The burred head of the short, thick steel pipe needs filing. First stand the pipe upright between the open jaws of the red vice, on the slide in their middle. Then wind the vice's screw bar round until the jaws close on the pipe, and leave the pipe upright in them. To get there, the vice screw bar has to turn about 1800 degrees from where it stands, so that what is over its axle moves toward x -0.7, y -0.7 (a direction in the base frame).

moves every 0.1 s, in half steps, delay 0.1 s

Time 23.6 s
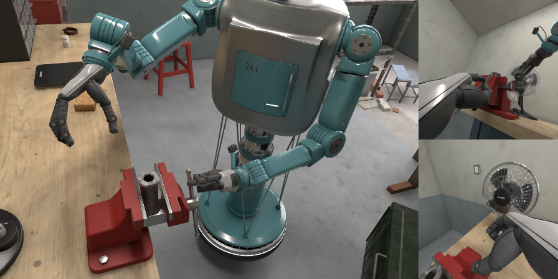C539 R453602379535576445416500446070t515504625i521589626m504589626e457610478 L501651392403515483496564576000t533422595i531374612m505460564e608654452

L515602460i498512507
L526582426i494512508
L534542401i488514509
L535498390i485510507
L530454402i484505504
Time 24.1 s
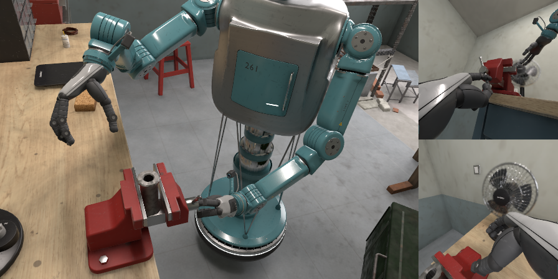C539 R453602379535575445416499446070t515504625i521589626m504589626e457610478 L504669384402514483497568573000t533422595i545390619m505460564e603648440

L520422428i485498501e547486463
L505400471i490495499
L490396516i494492498
L475414558i497489498
L466442586i499488498
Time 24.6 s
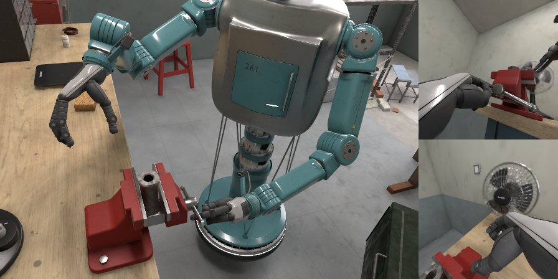C539 R453602378535576445416500446070t515504625i521589626m504589626e457610478 L507652372403516483497564576000t533422595i522408626m505460564e611647435

L462484597i504485496
L462524597i508489497
L470564575i510495498
L479588547i509501501
L491592515i507505503
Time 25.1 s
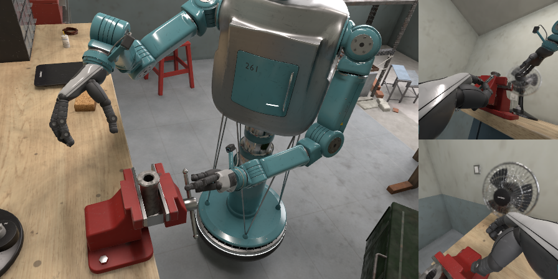C539 R453602379535576445416500446070t515504625i521589626m504589626e457610478 L500651391403514483496564577000t533422595i521377615m505460564e607653451

L501588492i503510506
L509576473i500514508
L513564462i496516509
L516548456i492516509
L515534458i489517508
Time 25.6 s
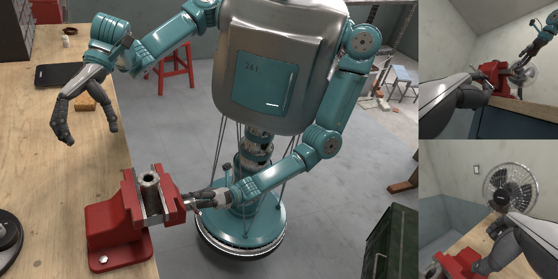C539 R453602379535576445416499446070t515504625i521589626m504589626e457610478 L500667389402514483496567574000t533422595i541378614m505460564e602650444

L511522463i489515506
L510512471i490510504
L506506482i494505502
Li494501501
Li496498500
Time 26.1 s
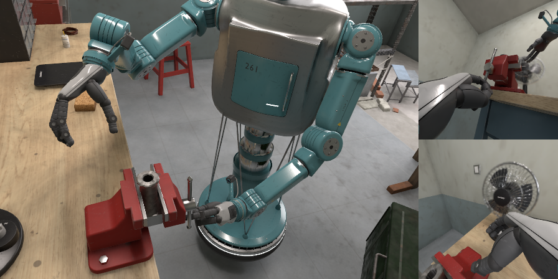C539 R453602379535576445416500446070t515504625i521589626m504589626e457610478 L502671381403515483497565576000t533422595i528400624m505460564e600647439

Li497496499
hold
Li499495498
Li500495498
Li500495498
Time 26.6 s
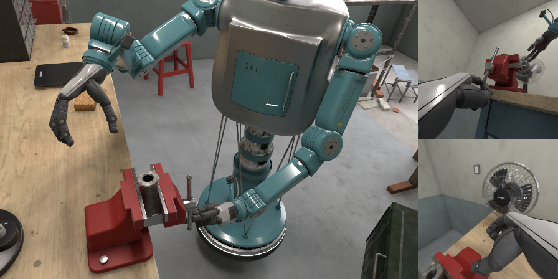C539 R453602379535576445416500446070t515504625i521589626m504589626e457610478 L502672381403515483497565576000t533422595i525398624m505460564e600647439

hold
L502498499i501495499
L503498495i501495499
L504500489i502494498
L504500486i503493498
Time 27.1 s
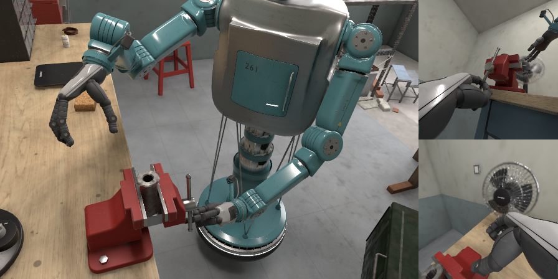C539 R453602379535576445416500446070t515504625i521589626m504589626e457610478 L503671381403515483497565576000t533422595i526395623m505460564e600647439

L503498488i503492497
L504496489i503493497
L506496488i502494497
L506496488
L504496489
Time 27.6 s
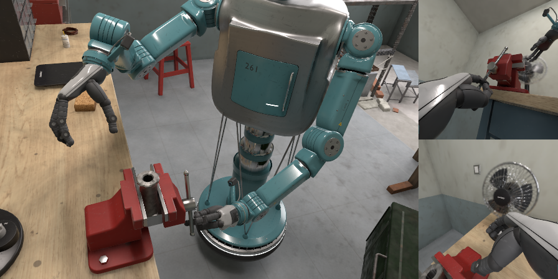C539 R453602379535576445416500446070t515504625i521589626m504589626e457610478 L504671378403516483497565576000t533422595i530391621m505460564e600646437

L503494488i500494498
L504492486501500502500i499494498
L506492485i499493498
L503492485i498492497
L505492483
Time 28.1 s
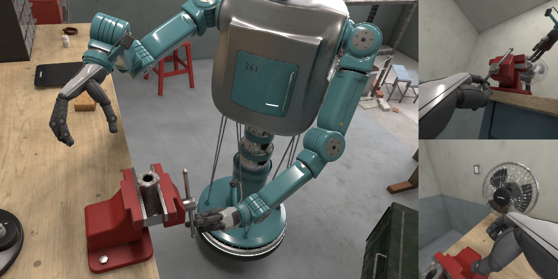C539 R453602379535575445416500446070t515504625i521589626m504589626e457610478 L504670376403515484498565576000t533422595i531393623m505460564e601645435

L505490483i497491497
L504490482i497490496
L500502500500500500500i497487494
L498506501i497484493
L499504498503500500500i497485494
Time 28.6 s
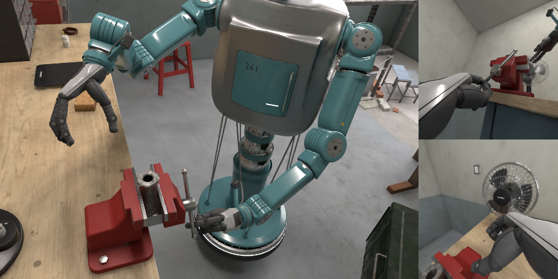C539 R453602379535575445416499446070t515504625i521589626m504589626e457610478 L505669375403515484498566575000t533422595i529395623m505460564e601645435

Li498489495
hold
Li498489495
Li498489495
L502502509
L503504526504498502500
L526500536
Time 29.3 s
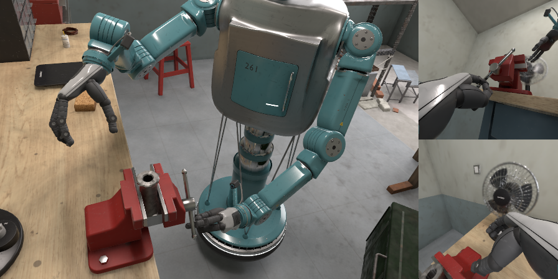C539 R452602379535575445416500446070t515504625i521589626m504589626e457610478 L504670376403516484498566575000t533422595i527388621m505460564e601645435

L554494536i500496498
L575490533i502506503
L578486530i502509504
L572486527i502508503
L565488525
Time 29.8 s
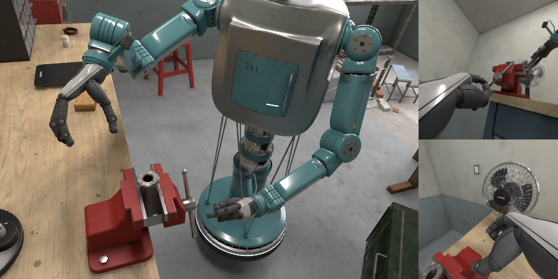C539 R453602379535575445416500446070t515504625i521589626m504589626e457610478 L518669385403516483497564576000t533422595i528386620m505460564e620652444

L553490519i500502501
L541494516
L525496509
hold
hold
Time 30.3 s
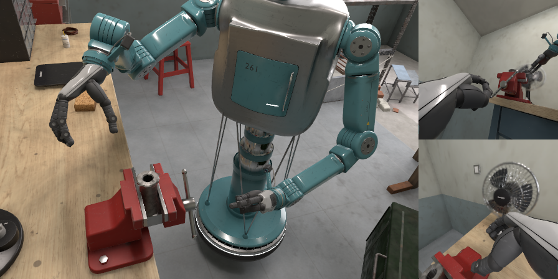C539 R453602379535575445416500446070t515504625i521589626m504589626e457610478 L531666389403516484497565576000t533422595i529390622m505460564e633652448

hold
hold
hold
hold
hold
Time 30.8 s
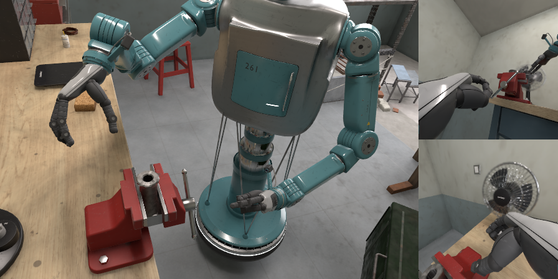C539 R453602379535576445416500446070t515504625i521589626m504589626e457610478 L531666389403515484497565576000t533422595i529390622m505460564e633652448

hold
hold
hold
hold
hold
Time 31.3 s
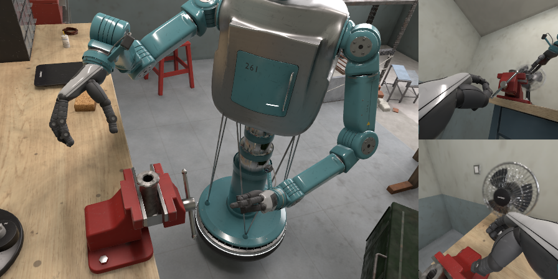C539 R453602379535576445416500446070t515504625i521589626m504589626e457610478 L531666389403515484497565576000t533422595i529390622m505460564e633652448

done
